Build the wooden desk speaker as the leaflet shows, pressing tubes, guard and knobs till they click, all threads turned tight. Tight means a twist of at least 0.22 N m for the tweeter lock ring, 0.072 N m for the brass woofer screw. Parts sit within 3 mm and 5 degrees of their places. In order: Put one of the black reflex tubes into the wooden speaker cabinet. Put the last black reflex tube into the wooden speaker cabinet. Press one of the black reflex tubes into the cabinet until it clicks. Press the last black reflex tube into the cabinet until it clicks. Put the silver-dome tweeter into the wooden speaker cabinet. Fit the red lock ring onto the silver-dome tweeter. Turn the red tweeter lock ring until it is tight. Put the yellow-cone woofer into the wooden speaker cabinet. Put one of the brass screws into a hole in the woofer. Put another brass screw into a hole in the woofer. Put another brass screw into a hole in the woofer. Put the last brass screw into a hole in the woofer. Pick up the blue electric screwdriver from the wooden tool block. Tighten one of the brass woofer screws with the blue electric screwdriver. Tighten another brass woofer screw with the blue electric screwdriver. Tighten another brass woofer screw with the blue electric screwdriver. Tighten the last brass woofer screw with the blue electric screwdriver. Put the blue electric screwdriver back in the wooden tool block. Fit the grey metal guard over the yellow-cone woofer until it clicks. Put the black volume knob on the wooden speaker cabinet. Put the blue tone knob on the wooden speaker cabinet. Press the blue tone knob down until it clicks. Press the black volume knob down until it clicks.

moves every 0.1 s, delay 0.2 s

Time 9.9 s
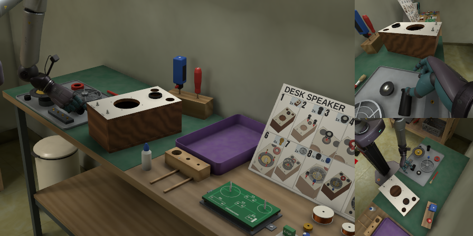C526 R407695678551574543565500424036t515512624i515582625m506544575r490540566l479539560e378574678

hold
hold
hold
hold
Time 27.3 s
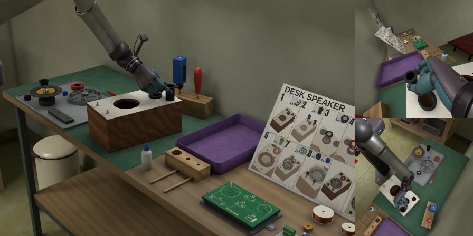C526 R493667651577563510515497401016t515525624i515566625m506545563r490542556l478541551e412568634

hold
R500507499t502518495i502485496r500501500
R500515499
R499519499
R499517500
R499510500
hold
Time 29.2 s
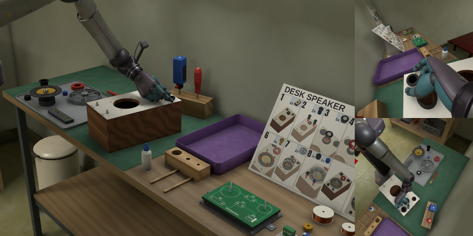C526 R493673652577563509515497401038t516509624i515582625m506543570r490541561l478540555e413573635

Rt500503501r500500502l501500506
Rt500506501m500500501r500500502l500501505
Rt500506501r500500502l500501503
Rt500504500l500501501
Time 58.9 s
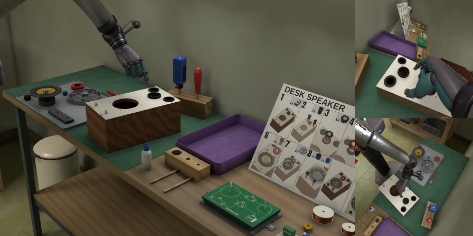C526 R467661663526596506553491415043t516507624i515587625m506543574r490540566l479539559e408554623

R446515529510486494500t500497500i500503500m500500501r500500501l500500501e496501517
R446516529511486494500i499506500e499507519
R447517529511485494500e501513521
R447519529511485493500e501519526
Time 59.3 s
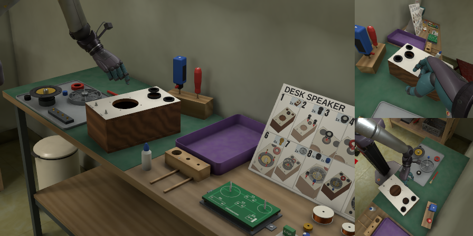C526 R448666674531592523566496425032t515515624i516579626m506544573r490541565l479539559e406552628

R449525528511485493500e503528530
R452530526511486493500
R460536522510487494500
R469539517510488495500
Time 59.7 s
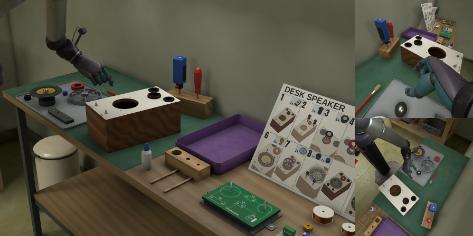C526 R427673687532585542580499440039t515510624i515584626m506543575r490540566l478539560e406558637

R480536510508490496500
R489529504506492497500
R495517500503495498500
hold
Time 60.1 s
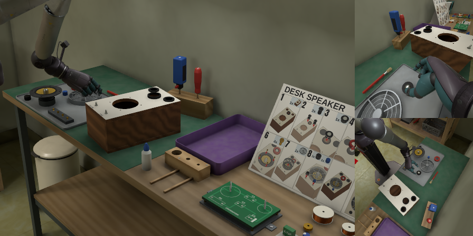C526 R415686694530577556588500453039t515510624i515584626m506543575r490540566l478539560e407573647

R499501499
hold
hold
hold
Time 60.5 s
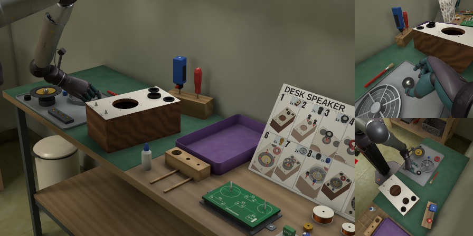C526 R414691695529575559590500456039t515510624i515584626m506543575r490540566l478539560e408578649

hold
hold
hold
R501499499
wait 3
R502508502
R504517505
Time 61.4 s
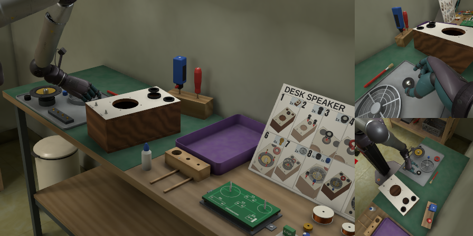C526 R414690695529575559590500456039t515510624i515584626m506543575r490540566l478539560e408578649

R505524508
R504524508
R503521506
R503517504
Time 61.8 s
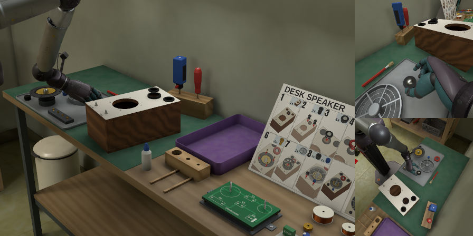C526 R416696697529575559590500456039t515510624i515584626m506543575r490540566l478539560e408582651

R502510502
hold
hold
hold
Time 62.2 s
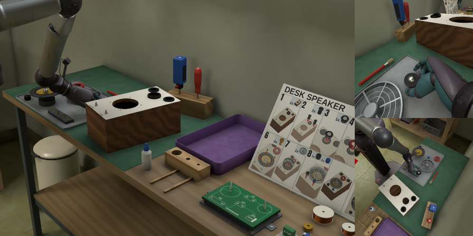C526 R417702699529575559590500456039t515510624i515584626m506543575r490540566l478539560e407588653

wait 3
Rt499506500i500496500
hold
Rt500506500i500495500
Rt500504500i500495500
Ri500495500
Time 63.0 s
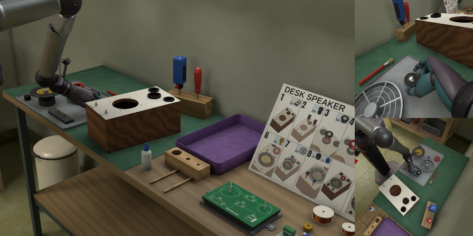C526 R417702699529575559590500456033t515514624i515581626m506543575r490540566l478539560e407588653

Rt500503500i500495500
Rt500504500i500494500
Rt501500500i500498500
Rt501505499i501495499m500500499r500500499l501500499
Rt501509498i501491498m500500497r500500497l501500497
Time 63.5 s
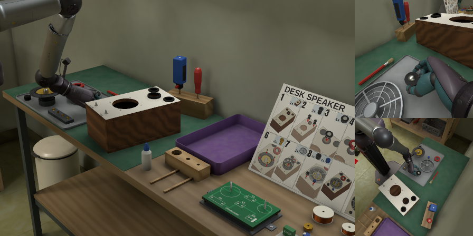C526 R417702699529575559590500456027t515517625i515575626m506543575r490540566l478539560e407588653

R500494499t500511498i501490498
R500483499501501500500t501511498i501490498m500500497r500500497e502488494
R506469495501504500500t501511499m500500497r500500497l501500497e504475487
R514458489500507500500m500500497
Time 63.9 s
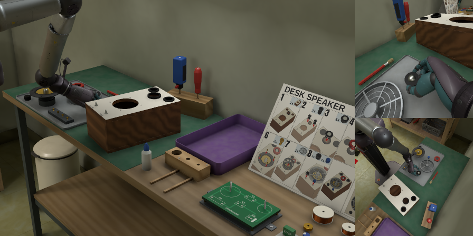C526 R417701699529575559590500456026t515518624i515574625m506543572r490540564l479539557e407588653

R525453481500510500500m500500497r500500497
R534455476500511500500m500500497r500500497l500500498
R540460471500512500500
R544464469500512500500m500500497r500501497l500500498
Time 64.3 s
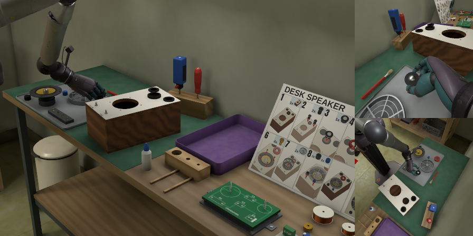C526 R423687695534575557586500449026t515518624i515574625m506543568r490540561l479539555e409577647

R545466468500512500500
R546468468500512499500m500500497l500501498
R546469468500512499500e498474468
R546470468500512500500m500501498r499501499
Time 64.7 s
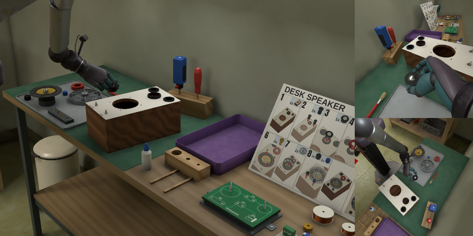C526 R438675684542575551578500437026t515518624i515574625m506543565r490541558l479539552e409563636

R547470467500512500500
R547470467500512500500m500501499r500501499l500501500
R547473467500512500500
R548477466500512500500
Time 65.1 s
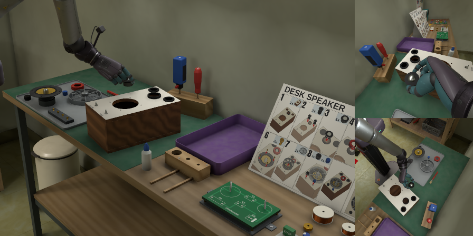C526 R456664673549575545567500426026t515518624i515574625m506544563r490541557l478540551e408554625

R546489468500511500500r500502499
R541505471500511499500
R530519479500509499500
R517525488500507500500e515526501
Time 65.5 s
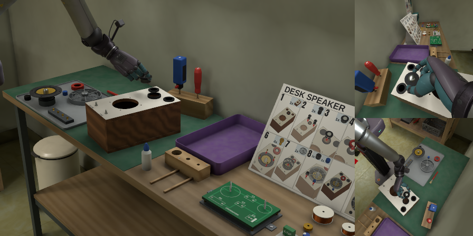C526 R473658661555575537556500417026t515518624i515574625m506545562r490543556l478541551e407549618

R506521495
R500512498
hold
R499499499
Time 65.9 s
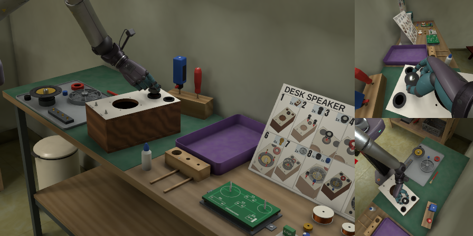C526 R479666657557575533550500413026t515518624i515574625m506545562r490543556l478541551e411557618

hold
hold
hold
hold
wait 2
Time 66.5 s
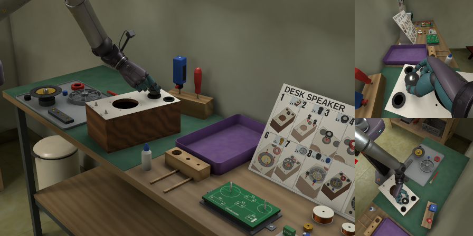C526 R479666657557575533550500413026t515518624i515574625m506545562r490543556l478541551e412558618

R498499500
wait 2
R498502501
R497504502
R497504502
R498502501
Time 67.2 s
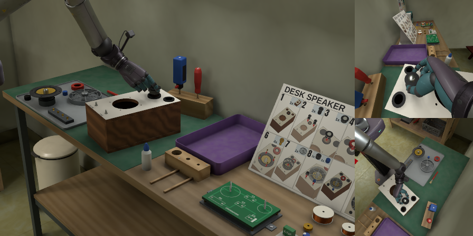C526 R479667657557575533550500413026t515518624i515574625m506545562r490543556l478541551e412558618

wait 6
R500499499
hold
R500500499
R499502499
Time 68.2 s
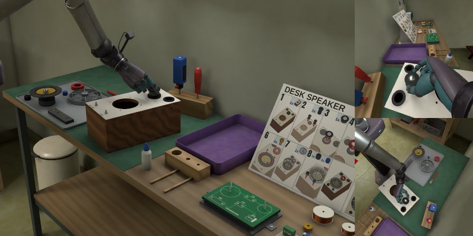C526 R479668658557575533550500413026t515518624i515574625m506545562r490543556l478541551e412559619

R499504499
R499504500
R499504500
hold
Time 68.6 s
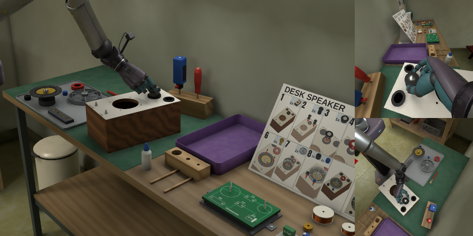C526 R479669658557575533550500413026t515518624i515574625m506545562r490543556l478541551e412560619

hold
hold
hold
hold
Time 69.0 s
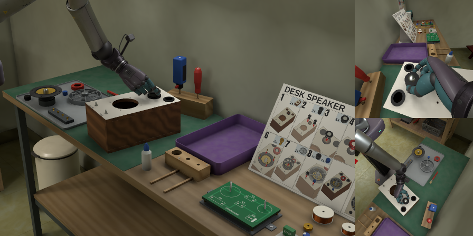C526 R479670658557575533550500413027t515518624i515574625m506545562r490543556l478541551e413561619

hold
hold
R499502499t501505499i501495499
R499504499t499500500i500499500
Rt500498500i500502500
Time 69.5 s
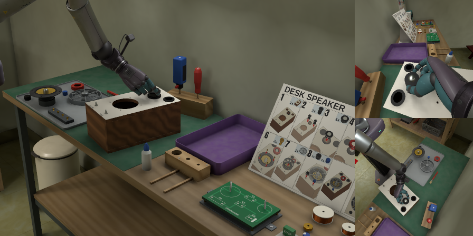C526 R479670658557575533550500413027t515518624i515574625m506545562r490543556l478541551e413561619

Rt500496500i500504500
Rt501496500i500505500
Rm500499504r500498504l500499502
Rm500498507l501498505
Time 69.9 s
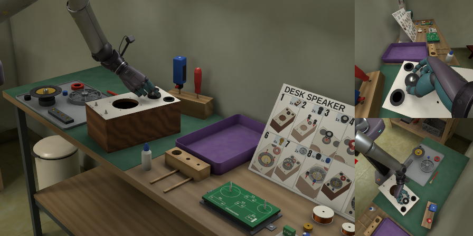C526 R479671658557575533550500413030t514516624i515576625m506545562r490543556l478541551e413562619

Ri500501500m500499509r500498507
Rr500500504l500499503
Rm500501505r500500504l500500502
Rl500500502
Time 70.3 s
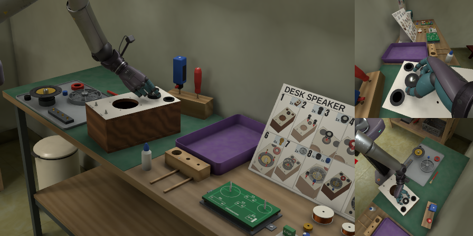C526 R479671658557575533550500413034t515512624i515580625m506543569r490541560l479539555e413562619

Rl501499502
Rr500500502l500500502
Rl500500502
Rr500499501
R499498500r500499501
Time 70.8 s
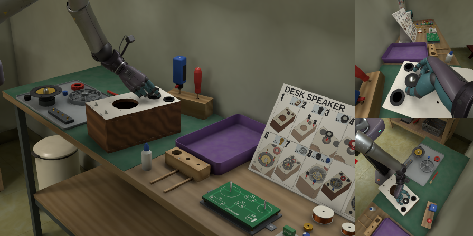C526 R479671658557575533550500413035t515512624i515580625m506544574r490541565l478539559e413562619

R497488501499497499500
R495477504497493499500
R488473511495487498500t500501500
R482477518493482498500
R476486525492479498500
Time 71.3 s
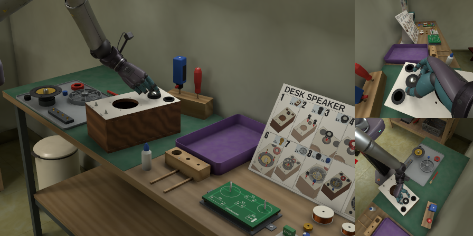C526 R478667659556575534554498416035t515512624i515580625m506544574r490540566l478539560e412559619

R474494528492478498500
R472501530492478498500
R472505530492478498500e499501510
R472507530492478498500
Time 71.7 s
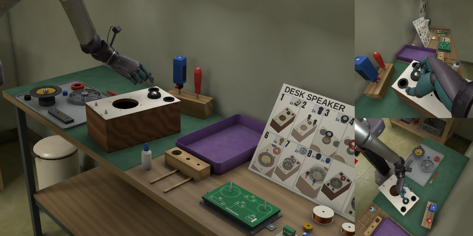C526 R470662668549578540573489433034t515513624i515580625m506544574r490540566l478539560e408552621

R472508530492478498500
R473508529493478497500
R472509529493478497500
R472509529492479498500
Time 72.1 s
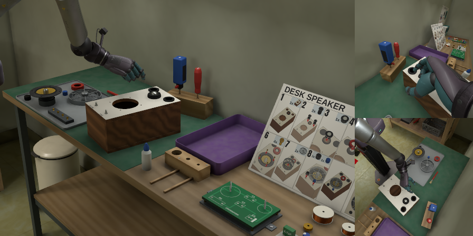C526 R460665678539581544588481456034t515513624i515580625m506544574r490540566l478539560e407553625

R473509530492479498500
R473509530492478498500
R473509530492478498500
R473509530492478498500
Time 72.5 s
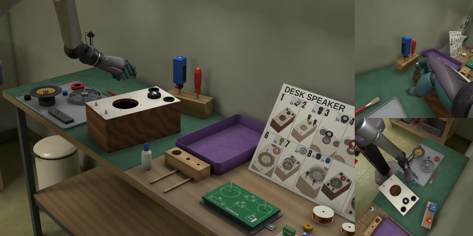C526 R450669689530584545595475482034t515513624i515580625m506544574r490540566l478539560e406554630

R473508530492478498500e497505513
R473508530492478498500e497504512
R473508529492479498500
R472509530492479498500
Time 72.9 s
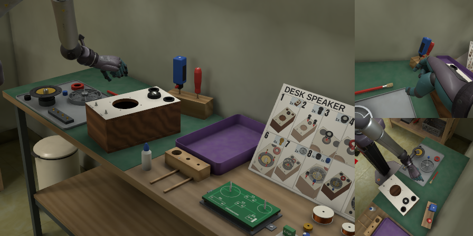C526 R440672700520588543596473511034t515513624i515580625m506544574r490540566l478539560e405555636

R472509530492478498500
R473509531493478498500
R473508530493478498500
R472508530492478498500
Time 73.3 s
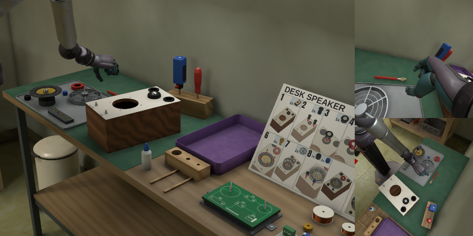C526 R430676711512592538588473538034t515513624i515580625m506544574r490540566l478539560e403557641

R472508530492478497500
R472508531492478497500
R473509531492479498500
R473509531492479498500
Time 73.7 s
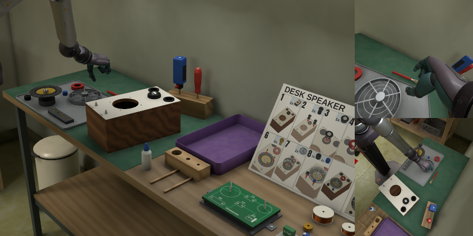C526 R421679720506594532576475560034t515513624i515580625m506544574r490540566l478539560e400558647

R472509530492478498500
R472508530492478498500
R472508530493478498500
R472508530492479498500
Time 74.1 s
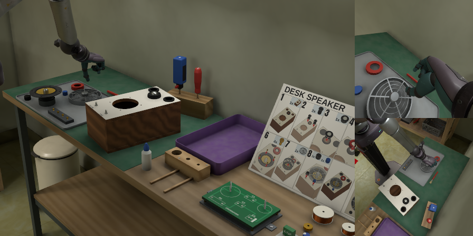C526 R410683732501598522554481582034t515513624i515580625m506544574r490540566l478539560e397560654

R472509530492479498500
R472508531492479498500
R472509531493478498500
R473508529493479498500
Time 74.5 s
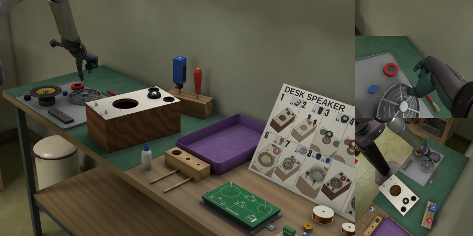C526 R400686743499599512530489595034t515513624i515580625m506544574r490540566l478539560e393563661

R475507526493481498500
R479505521494484498500
R485504516496488499500
R492502509
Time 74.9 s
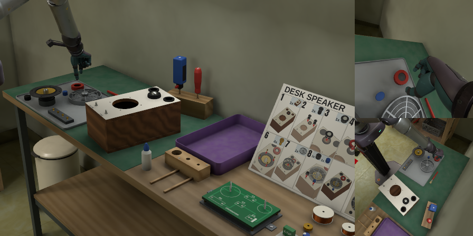C526 R392689752499600504508496600034t515513624i515580625m506544574r490540566l478539560e390570667

hold
hold
R499499498
hold
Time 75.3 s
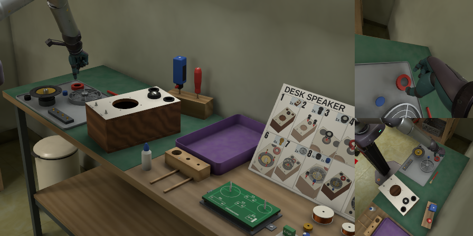C526 R388690756500600500497500600034t515513624i515580625m506544574r490540566l478539560e389573669

Ri500501500
Rt500497501i501504501m500500505
Rt500490501i503512501m499504522
Rt500481500i505519500m498526543
Rt500479498i506518499m499551545
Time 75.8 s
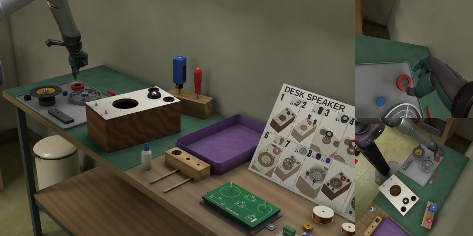C526 R388690756500600500497500600035t515512625i515582625m506544575r490540566l478539560e389573669

Rt500484497i506512498m500556528
Rt500492498i504507498m502537508
Rm502519500
hold
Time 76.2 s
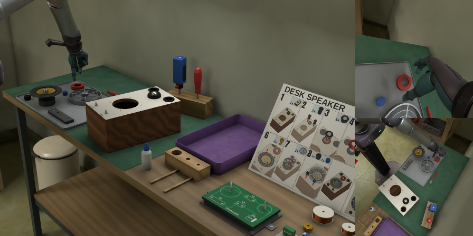C526 R388690756500600500497500600089t515491624i522602625m505588625r490540566l478539560e389573669

hold
R499503499500495500500t500506502i500492502m500493500
R499506499500491500500t500512502i500483502m500488500
R500511499500486500500t500511501i500485501m500488500
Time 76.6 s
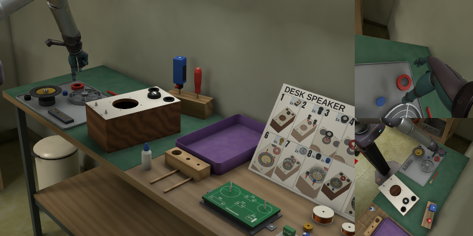C526 R388690756500600500497500600096t515487623i524606624m507606625r490540566l478539560e389573669

R501513500500483500500t500512500i500496500m500490500
R500514499500481500500t500502500i500498500m500495500
R500514499500482500500t500504500i500499500m500496500
R500514499501486500500t500503500i500497500m500499500
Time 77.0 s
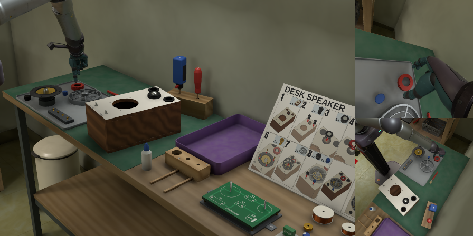C526 R387694757500600500483500599077t515500625i524590626m506593625r490540566l478539560e396581666

R500515499501490500500t500508500i500497500m500497500r500500498l501500498
R500517499t500499500i500500499m500499500r499500500l501500500
R500517499t500504500i500497500m500497500r500500499l500500499
R499512499t500498500i500501500m500501500r500500501l500500501
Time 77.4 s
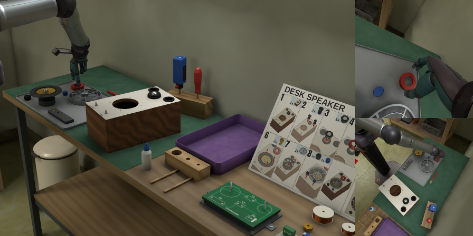C526 R388699757500600500466500594070t515504625i524589626m506590625r490540566l478539560e401593662

hold
hold
R500499498
hold
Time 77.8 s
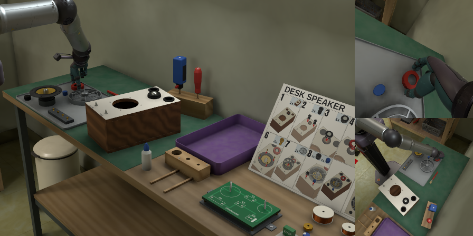C526 R388704757500600500463500593068t515506625i524588626m506589625r490540566l479539559e400598663

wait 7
R501499498t500503500i500496500m500495500
hold
Ri500496500m500495500
Rt500503500i500496500m500495500
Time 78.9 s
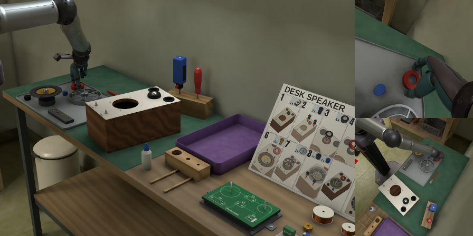C526 R388704757500600500463500593068t515505625i524588626m506589625r490540566l479539560e401598662

Ri500495500m500495500
Rt500503500m500495500
Rt500503500i500495500m500495500
Rt500503500i500495500m500495500
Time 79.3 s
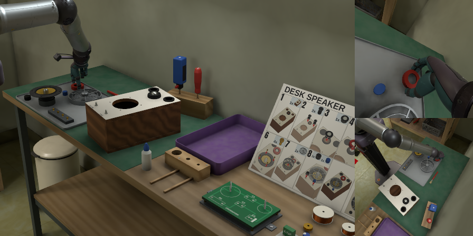C526 R388704756500600500463500593057t515509625i524582626m506581625r490540566l479539560e401598662

Rt500499500i500495500m500499500
Ri500499500m500499500
Rt500506499i500498499m500497499r500500499l500500499
Rt501514499i500496499m500494498r500500497l500500497
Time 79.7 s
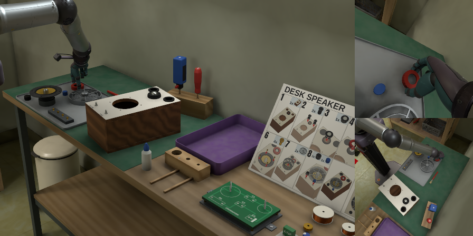C526 R388704757500600500463500593054t515508625i524577626m506578626r490540566l479539560e401598662

Rt501516498i499494499m500493498l501500497
Rr500500497
R500492499t501516498i499492499m500491498r500500497l501501497
R500481498
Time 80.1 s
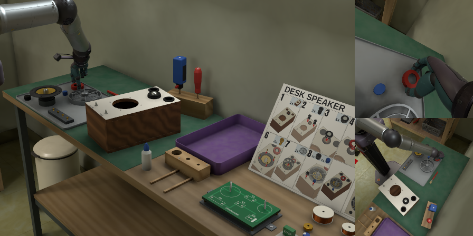C526 R388704756500600500463500593052t515511624i524577625m506577625r490540563l479539557e401598662

R505467493r500500497
R512455485t500515499r500500497l500500498
R522453474
R531457465500499501500r500501497l500500498
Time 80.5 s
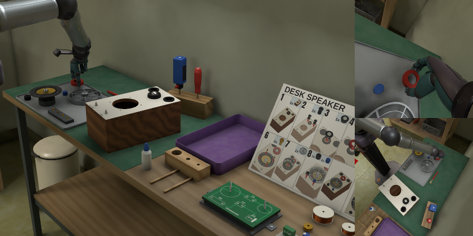C526 R388699756500600500463500593051t515511624i524577625m506577625r491540560l479540555e401593661

R537467458
R542474454
R543480452r499501499l500501499
R544484450
